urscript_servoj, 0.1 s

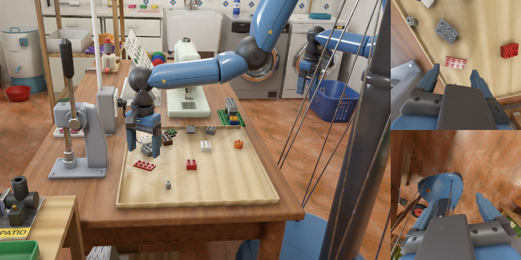R joints 2 -29 121 0 -91 -2, 253 -222 882, 0 0 -100, 0 -100 0, 94. L joints 55 14 69 0 -83 -123, 330 569 827, 0 0 -100, -93 -37 0, 76. Torso joints 805. Base. Camera -458 1115 1353, 65 -63 -43, -68 -73 4
servoj([0.0376, -0.5127, 2.1051, 0.0000, -1.5921, -0.0376]) # right
rq_move(0) # right
servoj([0.9555, 0.2408, 1.2089, 0.0001, -1.4494, -2.1457]) # left
rq_move(50) # left
set_torso([0.805])
set_base([0.000, 0.000, 0.0000])

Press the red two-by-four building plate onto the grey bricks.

servoj([0.9539, 0.2586, 1.1305, 0.0001, -1.3888, -2.1439]) # left
set_base([0.000, 0.000, -0.0001])
